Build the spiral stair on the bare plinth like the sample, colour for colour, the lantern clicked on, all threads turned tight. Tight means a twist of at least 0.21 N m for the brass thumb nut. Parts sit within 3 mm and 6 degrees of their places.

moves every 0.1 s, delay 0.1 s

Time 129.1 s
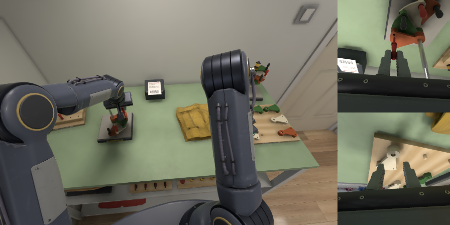C549 R595671366549584524455500589036e530557325 L445649384490591540403499478010e437553295 E485549

L501503499
L499504499
L499505499
L499505499
L499505499
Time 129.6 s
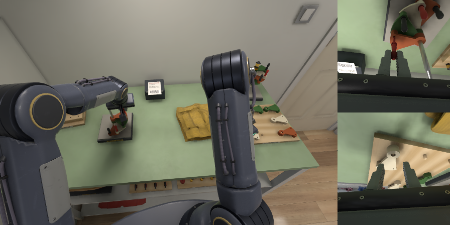C549 R595671366549584524455500589036e530557325 L446651384487591539403495478010e440554296 E485549

L499505499
L500505498
L500506498
L500505498
L499505499
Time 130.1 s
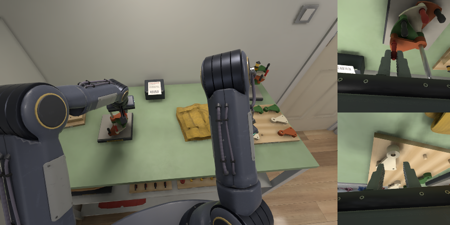C549 R595671366549584524455500589036e530557325 L445654384487591539403496478010e441555298 E485549

L499504499
L499504499
hold
hold
hold
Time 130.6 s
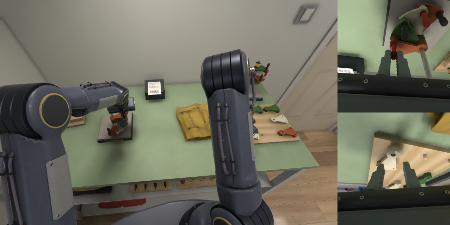C549 R595671366549584524455500589036e530557325 L445656384487591539403496478010e441556298 E485549

R499502499 L499500499500500500515
R499507499
R499514499500499500500
R499519499
R500517499
R499511499500500500482
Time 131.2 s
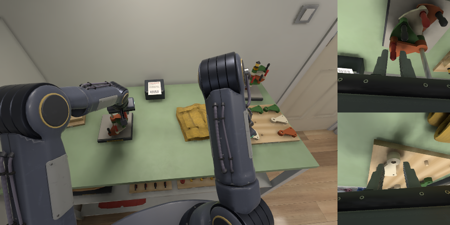C549 R595676366548584525454500589036e529561329 L445656384487591539403496478025e441556299 E485549

R500505499
hold
hold
hold
hold
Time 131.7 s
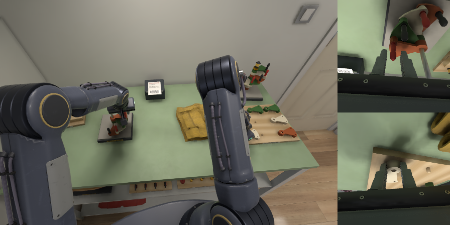C549 R595679366548584524454500589025e529564331 L445656384487591539403496478025e441556299 E485549

L500498498
R499499499500500500490 L501494496
R500498499 L500488493500500499500
R500493499 L495483488501500497500
R499486499 L485481482502500496500
R495475499 L467489476503500498500
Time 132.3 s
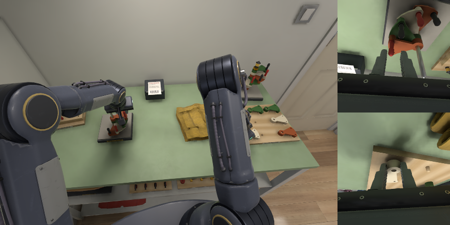C549 R595678366548584524454500589025e529563331 L444651380489591540403498478025e439553295 E485549

R488469500500498500500 L451499472503500500500
R468473502500494500500 L442506471503500500500
R448479504499491501500 L438506472503500500500
R435483505498490503500 L436507480503500501500
R432485505495489507500 L435507490503500501500
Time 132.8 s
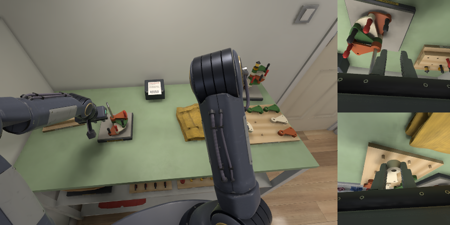C549 R580666367545585528446501584025e523553319 L418652367490589545402500478025e424547283 E485549

R432486505493489510500 L435506502504500501500
R432486504491489511500 L435506511504500501500
R432486503490489511500e521487485 L437507518504500501500
R431485504490489512500 L437507523504500501500
R433484504491489510500 L444507532504500501500
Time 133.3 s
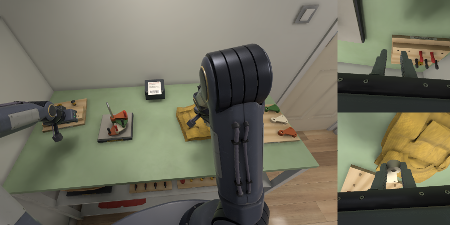C549 R544658370525594522431501572025e525544306 L384655372489586550402500478025e404555281 E485549

R432484504491488509500 L450507541504500501500
R433485504493488506500 L457507548504500501500
R435485504496489503500 L462507550504500502500
R435484505501489500500 L469506546
R435484506504489499500 L475504539503500501500
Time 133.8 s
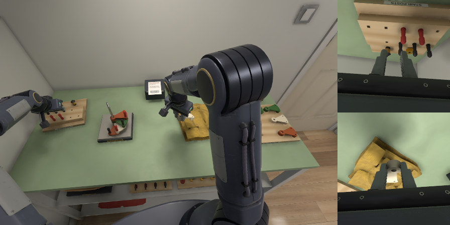C549 R509650372511598515417501556025e525544305 L360660394488582555402500478025e391577292 E485549

R436484507507489497500 L484502527
R437483508510489495500 L491501516
R435482508513488494500 L498499508
R435482509514488494500
R437483509514489495500
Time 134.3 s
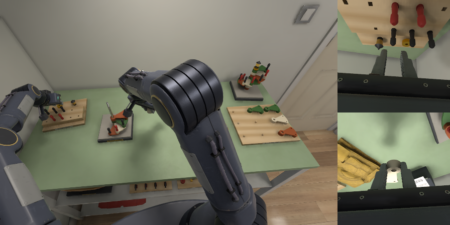C549 R475642376514593533408501539025e507548300 L353661404488581557402500478025e391594301 E485549

R436483508514489496500
R437483508511489498500
R438483507508489499500
R448486506505491499500
R459489504503493500500
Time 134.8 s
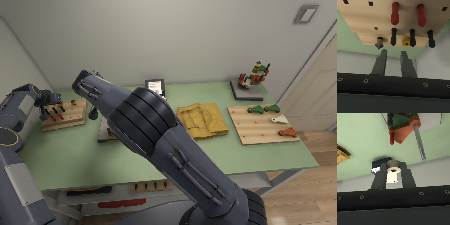C549 R442633381511585552402501520025e489559295 L353661405487581557402500478025e392593301 E485549

R471492502501494501500
R481494501500496501500
R491496500
hold
hold
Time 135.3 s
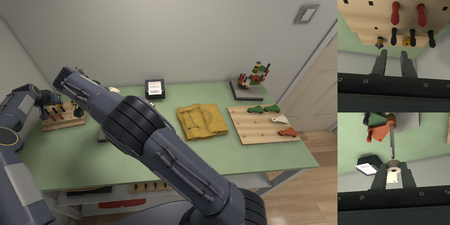C549 R430630382508584554401500513025e483566298 L354661405487581557402500478025e392593301 E485549

hold
hold
hold
L502498499
L503498499
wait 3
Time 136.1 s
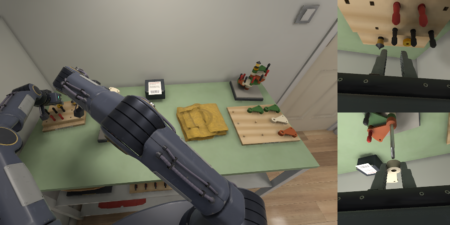C549 R430630382508584554401500513025e483566298 L354661405487581557402500478025e392593301 E485549

R501503499500502500500
R501506499500504500500
R501512500500504500500
R501515500
R501518499500501500500
R501517499
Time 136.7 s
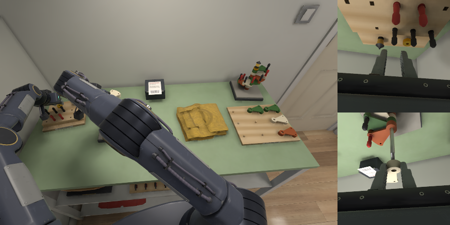C549 R430635382510584553402501518025e481569299 L354661405487581557402500478025e392593301 E485549

R502519499
R502522499
R501527499
R501531500
R501532500
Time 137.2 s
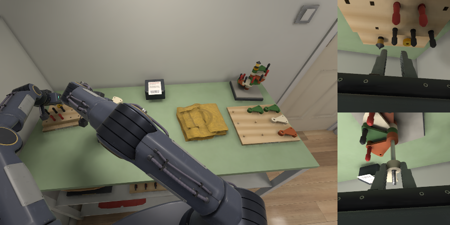C549 R430646382511584553402501518025e479572299 L354661405487581557402500478025e392593301 E485549

R501528500
R501521500
R501513500
R501505499
hold
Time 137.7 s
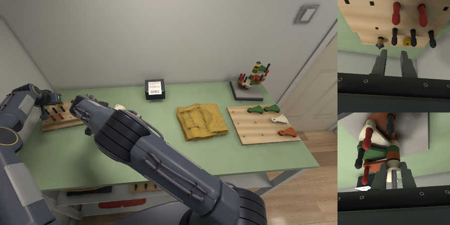C549 R430659382511584553402501518025e476578300 L354661405487581557402500478025e392593301 E485549

hold
hold
R501499499500500500511 L501502499
L501506499
L501513499
L502517499
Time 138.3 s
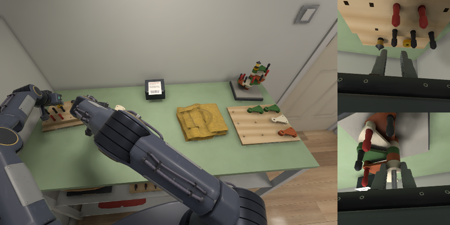C549 R430660382510584553402501518025e476578300 L354662405487581557402500478025e391594301 E485549

L502516499
R501499500 L502509499501499500482
L501503499
L501500499
hold
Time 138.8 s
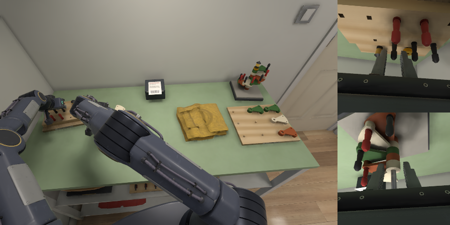C549 R430660382510584553402501518036e476578300 L354669405487581558403500477025e391597302 E485549

hold
hold
R501498499
R501494496
R500488492 L502498499
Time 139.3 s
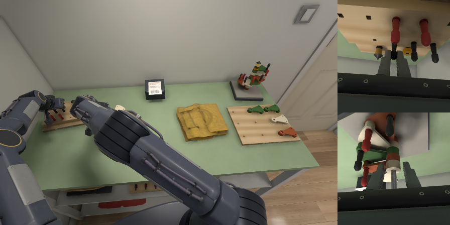C549 R430660382511584553402501518036e476578300 L354669405487581558403500477011e391597302 E485549

R499478486 L502493499500500500490
R503471481500501501500 L501485499
R524475483499503501500 L501474499
R549486489499506500500 L504465499
R564496495497508500500 L519461497
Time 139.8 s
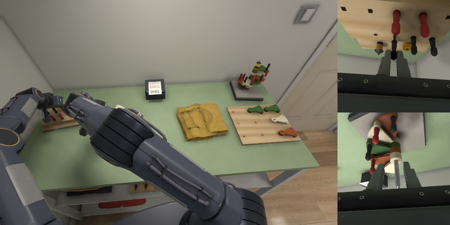C549 R433650375510584553402500520036e480569294 L354664405487581558403500477010e392594301 E485549

R568501496495508501500 L536462495
R568503497493508502500 L553473492
R569503496491509503500 L563483491e523459492
R569502496490509503500 L569490490e528463494
R569502496490508504500 L569491490
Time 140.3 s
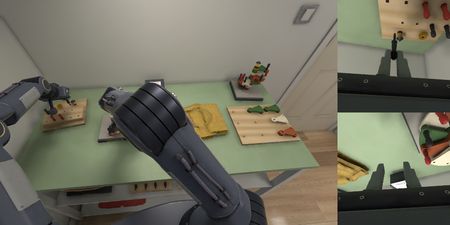C549 R466650373515589543406500533036e495554294 L373649402487581558403500477010e399574297 E485549

R567503497490508504500 L568492490
R567502500489508505500 L568491491
R567501503490509505500 L569491491
R566500506492509504500 L567492491
R565500508493508503500 L567492490
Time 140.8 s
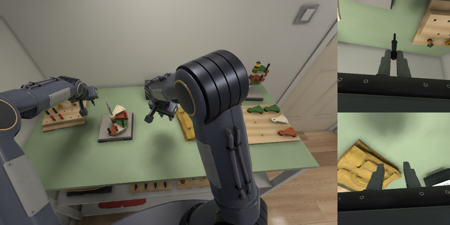C549 R501651373512596524412500547036e518545303 L408645397487581558403500478010e419558295 E485549

R565500509495508503500 L565492490
R565499510497508502500 L556493492
R565499511499508500500 L545496493
R566499512501508499500 L528502495
R566499512503508498500 L514507497
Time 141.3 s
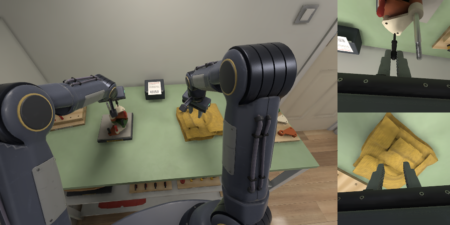C549 R534651378511598514420500559036e536544309 L438641393487581558403500477010e439552293 E485549

R567499512505509496500 L503507498
R567499512506509494500 L501503499
R567500513507508493500
R566503515508508492500
R566508519508508491500
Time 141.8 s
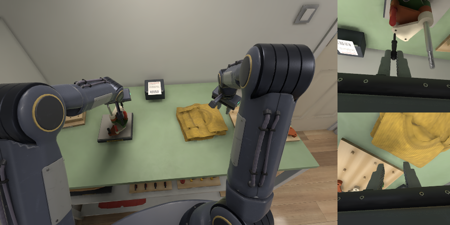C549 R569652385520596520429500571036e546546313 L442644393487581557403500477010e442552294 E485549

R563512521508508491500
R562515522507508491500
R562517523507508491500
R562518524506508492500
R560518523505508494500
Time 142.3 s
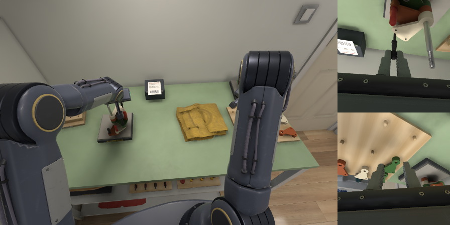C549 R603658396537589527440501580036e550557326 L442644393487581557403500478010e442552294 E485549

R558517522504507496500
R557517521503507497500
R549515519502506498500
R539513516501505499500
R527508511500504499500
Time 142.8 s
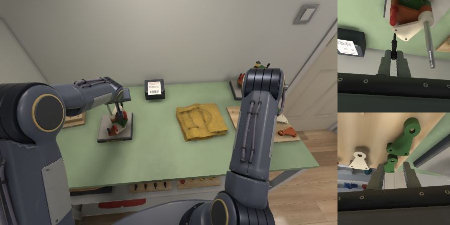C549 R633668407547584526451500587036e564577338 L442644393487581557403500478010e441552294 E485549

R515505506
R506501502501501500500
hold
hold
hold
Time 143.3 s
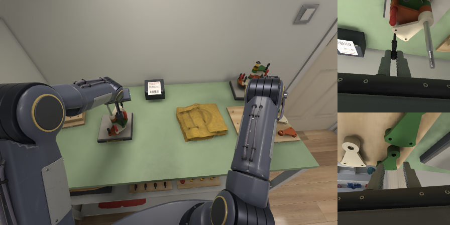C549 R641670410549584524455500589036e569585340 L441644393487581557403500478010e441552294 E485549

hold
hold
R498498499 L498499499
hold
R498498499
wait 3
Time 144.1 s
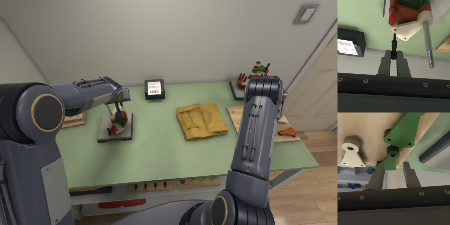C549 R640670410549584525455500589036e569585340 L441644393487581557403500477010e441552294 E485549

L500501498500500502500
L501502499499500504500
L501503499499500505500
L500502499
L499503498
L498504498
